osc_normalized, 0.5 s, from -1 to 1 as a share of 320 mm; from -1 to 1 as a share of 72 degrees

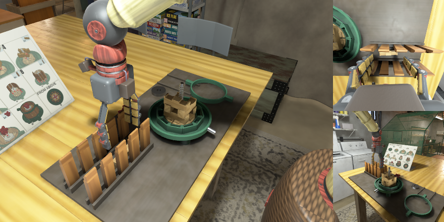R 571 275 125, 0 0 -100, -20 98 0, 96. Camera 196 548 558, 49 -60 -63, -76 -64 2

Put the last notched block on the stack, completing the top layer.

[0.002, 0.001, -0.190, -0.001, 0.001, -0.002, -0.46]
